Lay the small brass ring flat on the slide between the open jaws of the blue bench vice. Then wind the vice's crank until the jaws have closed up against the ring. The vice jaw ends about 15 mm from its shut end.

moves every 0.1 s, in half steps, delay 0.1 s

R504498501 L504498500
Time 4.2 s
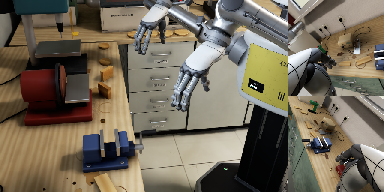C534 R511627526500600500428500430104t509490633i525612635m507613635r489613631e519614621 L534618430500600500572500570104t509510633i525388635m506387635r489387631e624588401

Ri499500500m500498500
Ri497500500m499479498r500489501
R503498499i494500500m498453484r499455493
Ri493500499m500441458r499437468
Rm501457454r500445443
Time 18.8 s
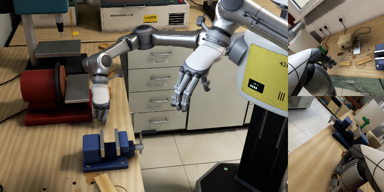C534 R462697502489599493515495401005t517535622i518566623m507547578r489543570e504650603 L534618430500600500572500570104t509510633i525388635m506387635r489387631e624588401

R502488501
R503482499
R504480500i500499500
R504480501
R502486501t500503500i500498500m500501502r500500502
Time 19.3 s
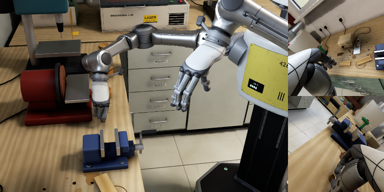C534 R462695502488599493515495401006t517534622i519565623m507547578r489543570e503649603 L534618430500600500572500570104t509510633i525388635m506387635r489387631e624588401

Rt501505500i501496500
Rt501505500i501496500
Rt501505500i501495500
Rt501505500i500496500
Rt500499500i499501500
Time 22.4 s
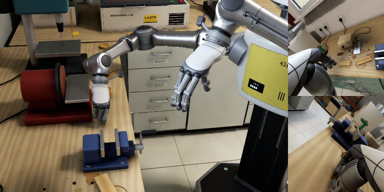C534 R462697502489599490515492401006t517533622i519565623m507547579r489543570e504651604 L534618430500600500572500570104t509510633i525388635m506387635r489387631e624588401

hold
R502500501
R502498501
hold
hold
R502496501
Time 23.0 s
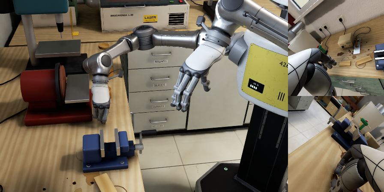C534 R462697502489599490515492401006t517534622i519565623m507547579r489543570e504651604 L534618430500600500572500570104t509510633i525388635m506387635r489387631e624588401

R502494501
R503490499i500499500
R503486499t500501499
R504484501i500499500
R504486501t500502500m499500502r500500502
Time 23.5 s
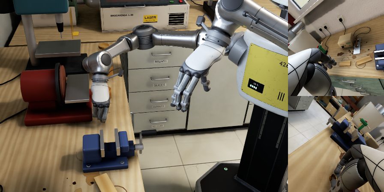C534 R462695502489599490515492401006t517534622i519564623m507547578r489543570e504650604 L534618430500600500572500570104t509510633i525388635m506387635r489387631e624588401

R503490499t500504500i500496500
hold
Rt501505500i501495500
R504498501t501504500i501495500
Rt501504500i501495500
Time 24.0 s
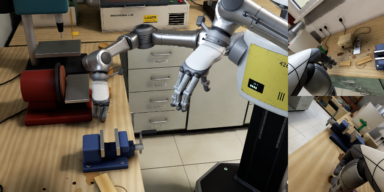C534 R462694502489599490515492401000t518539622i520559624m506547580r489543572e504649604 L534618430500600500572500570104t509510633i525388635m506387635r489387631e624588401

Rt500498500i499504500
R502498501t499494500i498509500
R501498503t498490500i498513500
R501500503t498490500i498511500
R502500501
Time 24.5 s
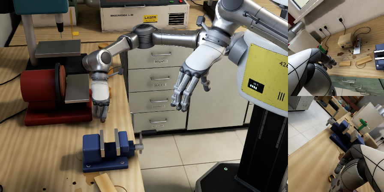C534 R462694502489599490515492401010t517532622i518570624m506547580r489543572e504649604 L534618430500600500572500570104t509510633i525388635m506387635r489387631e624588401

R503502499
R503504499t500499500i500501500
R504508501
R504510501
R502510501
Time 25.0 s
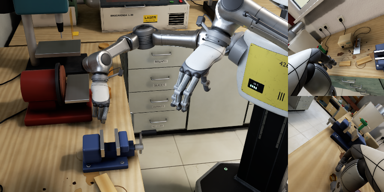C534 R462696502489599490515492401015t516529622i518573624m506547580r489543572e504650604 L534618430500600500572500570104t509510633i525388635m506387635r489387631e624588401

R503508499
R503504499
hold
Rt500500501
hold
Rt500501501i500497500
Rt501504501i501494500
hold
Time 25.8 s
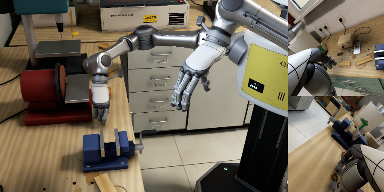C534 R462697502489599490515492401015t516529621i518573624m506547580r489543572e504651604 L534618430500600500572500570104t509510633i525388635m506387635r489387631e624588401

Ri501494500
Rt500504501i500494500
Ri500494500
Rt500504501i500494500
Rt500501500i500498499
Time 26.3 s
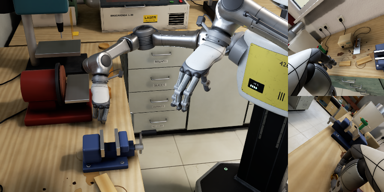C534 R462697502489599490515492401006t517533622i519565624m506547580r489543572e504651604 L534618430500600500572500570104t509510633i525388635m506387635r489387631e624588401

Rm500500499r500500499
Rr500500498
hold
Rm500500499
hold
R504504501
R504508501
R504512501
R504516501
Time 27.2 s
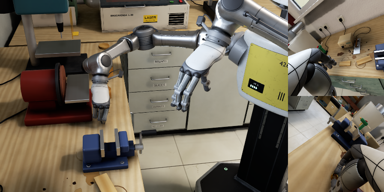C534 R462697502489599490515492401005t517534621i519564624m507547579r489543570e504651604 L534618430500600500572500570104t509510633i525388635m506387635r489387631e624588401

R504520501
hold
hold
R504510501
R504504501
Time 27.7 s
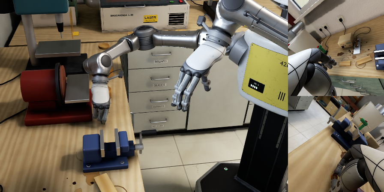C534 R462698502489599490515491401006t517533621i519564623m507547579r489543570e504652604 L534618430500600500572500570104t509510633i525388635m506387635r489387631e624588401

R504496501
R504488501
R504480501
R502476501
R502484501
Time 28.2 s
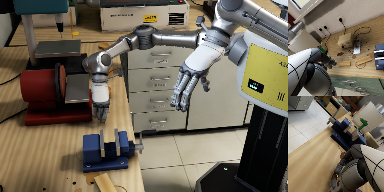C534 R462696502489599490515492401006t517533622i519564624m507547578r489543570e504650604 L534618430500600500572500570104t509510633i525388635m506387635r489387631e624588401

hold
hold
R504492500
R504486500
R503480499
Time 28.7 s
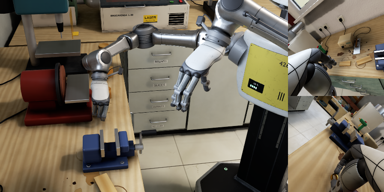C534 R462693502489599490515492401006t517533622i519564624m507547578r489543570e504649604 L534618430500600500572500570104t509510633i525388635m506387635r489387631e624588401

R503476499
R503468497
R505460493
R508440480
R511422466
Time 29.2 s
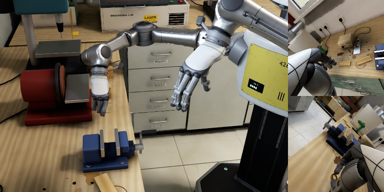C534 R462687501489599490515492401006t517533622i519564624m507547578r489543570e503646604 L534618430500600500572500570104t509510633i525388635m506387635r489387631e624588401

R515420450501502503500e476484452
R519432436502502505500
R521450424500500504500
R525468415500500504500
R526484411500500504500
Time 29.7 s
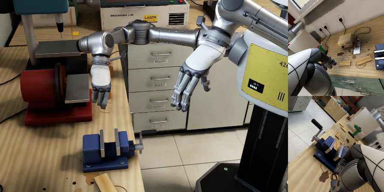C534 R466668484486599491514493401006t517533622i519564624m507547578r489543570e496641587 L534618430500600500572500570104t509510633i525388635m506387635r489387631e624588401

R525494409500500504500
R526500407500500504500
R527504410500500506500
R525508420500500506500
R520512433
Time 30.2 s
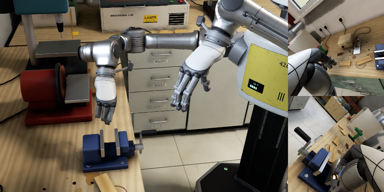C534 R471668462483598493514495401006t517533622i519564624m507547578r489543570e492641570 L534618430500600500572500570104t509510633i525388635m506387635r489387631e624588401

R514512454499500504500
R510510476
R506504490
R503500497499500502500
hold
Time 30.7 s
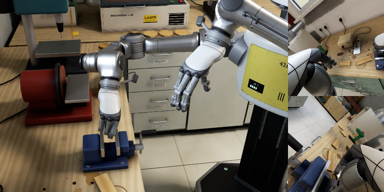C534 R474671451481598493514496401006t517533622i519564624m507547578r489543570e492643560 L534618430500600500572500570104t509510633i525388635m506387635r489387631e624588401

R504498501
R504500501
R504506501
R504514501
R503524499
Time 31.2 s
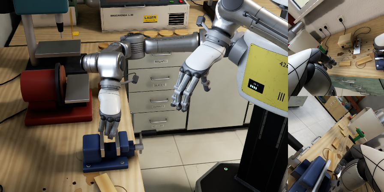C534 R474672451480598493514496401006t517533622i519564624m507547578r489543570e492643560 L534618430500600500572500570104t509510633i525388635m506387635r489387631e624588401

R503532499
R504534501
R504532501
R503524499
R502518501
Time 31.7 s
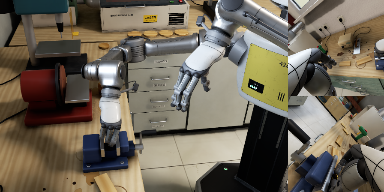C534 R474681451480598493514495401006t517533622i519564624m507547578r489543570e492648561 L534618430500600500572500570104t509510633i525388635m506387635r489387631e624588401

R502512501
R502506501
hold
hold
R504498500i500499500
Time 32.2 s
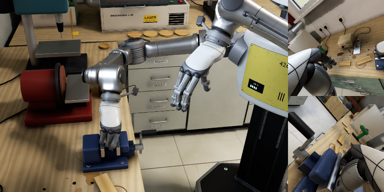C534 R474684451480598493514495401006t517533622i519564624m507547578r489543570e492649562 L534618430500600500572500570104t509510633i525388635m506387635r489387631e624588401

R504496500t500499500i500499500
R502494501i500501500
R502490501t500499500
R504482500t500499500i500502500
R504472500t499497500i499505500
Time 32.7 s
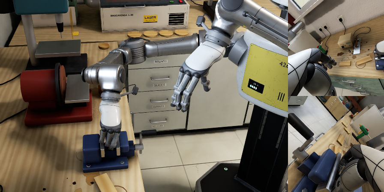C534 R474682451480598493514495401007t517532622i519565624m507547578r489543570e492648561 L534618430500600500572500570104t509510633i525388635m506387635r489387631e624588401

R502458501t499495500i499508500m500500501r500500501
R502446501
R502438501t500499500m500500502
R499436504r500500501
R483428515
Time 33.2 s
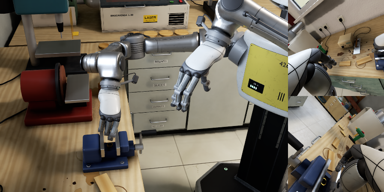C534 R474670451480598493514495401015t516528622i518573624m507546580r489543571e492643560 L534618430500600500572500570104t509510633i525388635m506387635r489387631e624588401

R464426531
R443440546
R431462555
R425474559
R425480559
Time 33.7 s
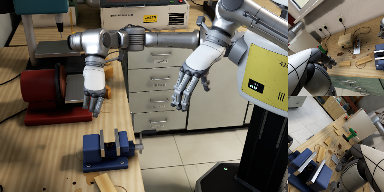C534 R460655462480598492515495401015t516529622i518573624m507546580r489543571e491636564 L534618430500600500572500570104t509510633i525388635m506387635r489387631e624588401

R432482553
R444484545
R462488532
R477492519
R490494509
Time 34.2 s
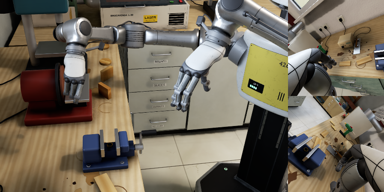C534 R444652474481598492515495401015t516529622i518573624m507546580r489543571e492633567 L534618430500600500572500570104t509510633i525388635m506387635r489387631e624588401

hold
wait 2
Lm500501500
Li497500500m499516499r500509501
Li494500500m498543486r499540495
Li493500500m500559461r500566467
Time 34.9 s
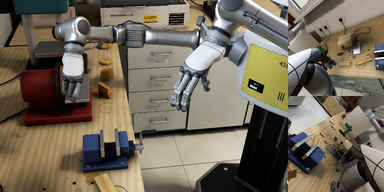C534 R443652474480598493514495401015t516529622i518573624m507546580r489543571e492633567 L534618430500600500572500570104t509510633i524388635m506391635r489388632e624588401

Li494500500m501547449r500557446
Lm502522460r502529451
Lr501506473
Lr501499490
Lr500499495
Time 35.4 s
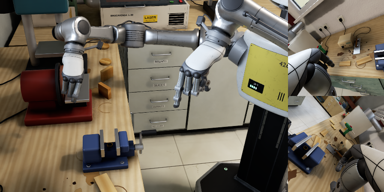C534 R443652474480598493514495401015t516529622i518573624m507546580r489543571e492633567 L534618430500600500572500570073t509510633i516388634m506453582r489457577e624588401

Lr500499497
Lt500498501i500502501
L501504503502496501500t501494501i500508502
L497512507503490503500i500509501
L490528515504482506500t501497500
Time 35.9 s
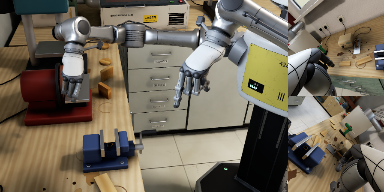C534 R443652474480598493514496401015t516529622i518573624m507546580r489543571e492633567 L534618431500600500571500571071t509509633i516390635m506453581r489456572e623588402

L482548525507474509500i500503500
L476558529509470510500i500504500
L475560531511468511500i500505500
L476560534510468513500t499506499
L476560534510468513500i500504500
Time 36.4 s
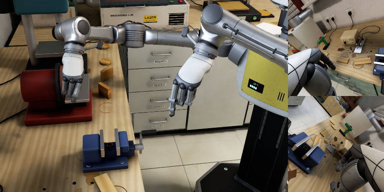C534 R443652474480598493514496401015t516529622i518573624m507546580r489543571e492633567 L528631437491599507552499585062t510505634i516401636m506453581r489456572e615592404

L476560534511468511500i500505500
L476560534511468511500
L477560532508468512500i500504500
L477560532508466512500i500505500
L475560531511466511500
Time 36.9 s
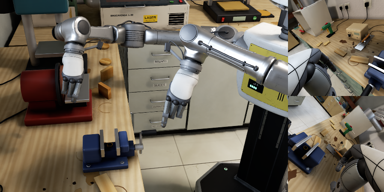C534 R443652474480598493514496401015t516529622i518573624m507546580r489543571e492633567 L520648446478597511525494597064t509510633i516407636m506453581r489456572e604601410

L475560531511468511500i500505500
L475562525510468513500i500505500
L477560519510468513500i500505500
L482554514507474509500i500505500
L485544511506482507500i500505500e475544520
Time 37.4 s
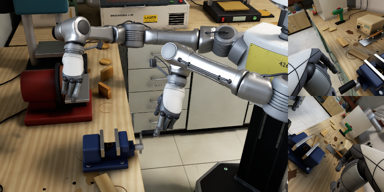C534 R443652474480598493514496401015t516529622i518573624m507546580r489543571e492633567 L511666454464592511492485599060t509510633i516415636m506453581r489456572e592614419

L488536508505488504500i500505500
L490530503i500505500
L495520502i500505500
L497512501i500505500
L500504500i500505500
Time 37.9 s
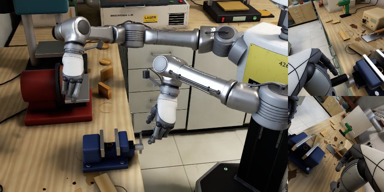C534 R443652474480598493514496401015t516529622i518573624m507546580r489543571e492633567 L507675456461591511486482597056t509510633i517423636m507453581r489456572e589620421

Li499506500
Li499506500
Li500506500
Li501507500
Li501507500
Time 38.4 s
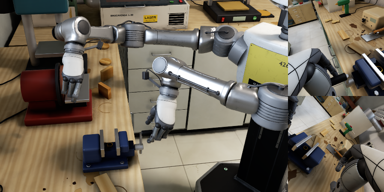C534 R443652474480598493514496401015t516529622i518573624m507546580r489543571e492633567 L507675456461591511486482597052t509510633i516431636m507453580r489456572e589620421

Li500506500
Li500506499
Li501506500
Li501506500
Li501505500
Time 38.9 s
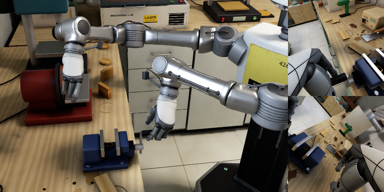C534 R443652474480598493514495401015t516529622i518573624m507546580r489543571e492633567 L507675456461591511486482597048t509510633i517439636m507453580r489456572e589620421

Lt500493502i500503499r500500499
Lt500488502i501508496m500500498r500500498
Lt501483503i502512495m500500496r500500497
Lt500485502i502513495r500500497
Lt499490501m500500497r500500497
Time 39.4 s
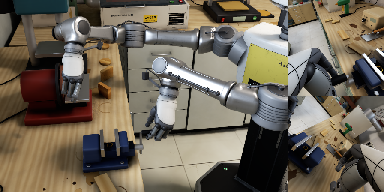C534 R443652474480598493514496401015t516529622i518573624m507546580r489543571e492633567 L507676455461591511486482597034t510499635i518445634m507453578r489456570e589620421

Lt499495500m500500497r500500497
Lt498497499m500500497r500500497
Lt498498499m500500497r500500497
Lt498498499i501507497m500500497r500499497
Lt498498499i501508497m500500497r500499497
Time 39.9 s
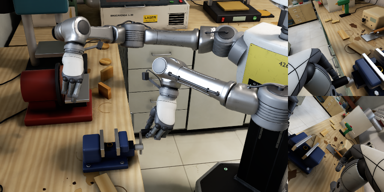C534 R443652474480598493514496401015t516529622i518573624m507546580r489543571e492633567 L507676455461591511486482597021t512489636i519450633m507453573r489456565e589620421

Lt501485497i502513495m500500497r500499497
Lt501486497m500500497r500499497
Lt500489498m500499498r500499498
Lt500493499m500499498r500499499
Lt499494499
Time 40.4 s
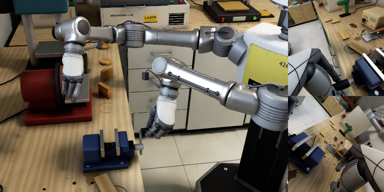C534 R443652474480598493514496401015t516529622i518573624m507546580r489543571e492633567 L507676455461591511486482597009t514478634i521454632m507452568r489454560e589620421

Lt499494499
Lt499493499
Lt499494499
Lt499493499
Lt500493499
Lt500493499
Lt500493499
Lt500493499
L504494501t500493499i500510495
L506492500t500494499
L506490500t500494499
Lt500494499
Lt500494499
Lt500494499
Lt500496499i500508496
L506492502t500499500i500502499
Lt500501500i499500500
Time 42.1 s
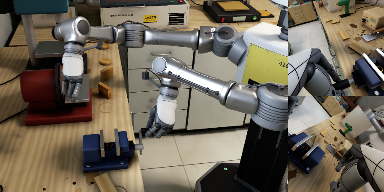C534 R443652474480598493514496401015t516529622i518573624m507546580r489543571e492633567 L507676456461591511486483597009t514478634i521453633m507452568r489454560e589620421

L504494506i499500500
L502498507t500501500
L502500507t500501500i501502499
L502500507t500504500i501500500
L503500510i500492500m500501504r500501503
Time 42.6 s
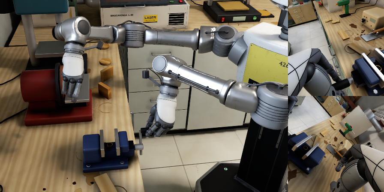C534 R443652474480598493514496401015t516529622i518573624m507546580r489543571e492633567 L507675457461591511486482597012t514479634i520450634m507452568r489454560e589619422

L503498510t500502500i498481502m500501506r500501506e493490512
L501498509t500499500i497477499m500500506r500501506e496484511
L502498505t500497500i496484500m500500507r500501506e496488509
L503498503t500496500i498495500m500500506r500501505e497492507
L503500503t501496500i499501501m500501504r500501504e499500504
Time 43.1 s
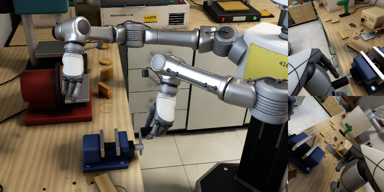C534 R443652474480598493514495401015t516529622i518573624m507546580r489543571e492633567 L507675459461591511486482597024t513481634i518429634m507452575r489455567e588617424

L504498501m500500502e497506503
Lt500497500m500500502
Lt500497500
Lt500497500i499501500
Lt500497500
Lt500497500
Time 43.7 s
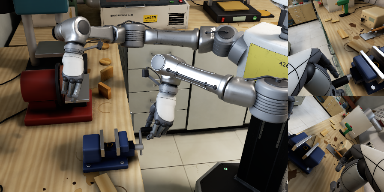C534 R443652474480598493514495401015t516529622i518573624m507546580r489543571e492633567 L507675459461591511486482597017t514475634i517430635m507453580r489456571e588616424

L502500501t501497500
Lt500497500
Lt500497500
L504498500t500497500
hold
Lt500501500
Li501503500
Li501504500
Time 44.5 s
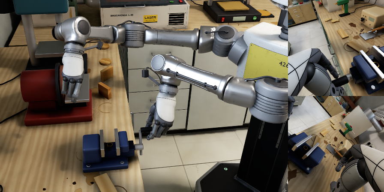C534 R443652474480598493514495401015t516529622i518573624m507546580r489543571e492633567 L507676459461591511486482597013t515471634i516431635m507453580r489456571e588617424

Li500504500
Li500504500
Li500504500
Li501505500
Li501505500
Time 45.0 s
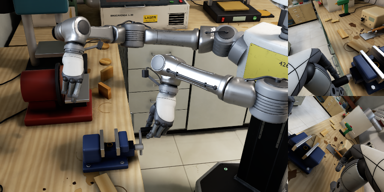C534 R443652474480598493514495401015t516529622i518573624m507546580r489543571e492633567 L507676459461591511486482597010t515471634i517437635m507453580r489456571e588617424

Li501505500
Li500505500
Li500505500
Lt500496500i500503499
Lt501490499i501508497m500500498r500500498
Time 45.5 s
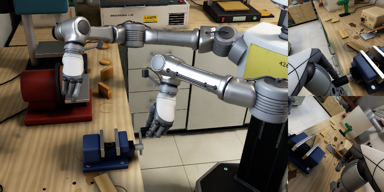C534 R443652474480598493514495401015t516529622i518573624m507546580r489543571e492633567 L507676459461591511486482597006t515471634i518443636m507453580r489456571e588616424

Lt500497500i500502499m500499500r500500501
Lt500496499i501505498m500500499r500500501
Lt501490498i502509497m500500498r500500499
Lt501484496i502514495m500500496r500500497
Lt501484496
Lt501484496m500500497r500500497
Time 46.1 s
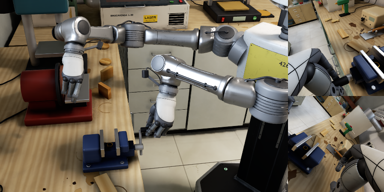C534 R443652474480598493514496401015t516529622i518573624m507546580r489543571e492633567 L507676459461591511486482597004t515470634i518447635m507453577r489456570e588617424

Lt501485496m500500497r500500497
Lt501485496m500500497r500500497
Lt501485496m500500497r500500497
L502500505t501485496m500500497r500499497
L501506513t501485496m500500497r500499497
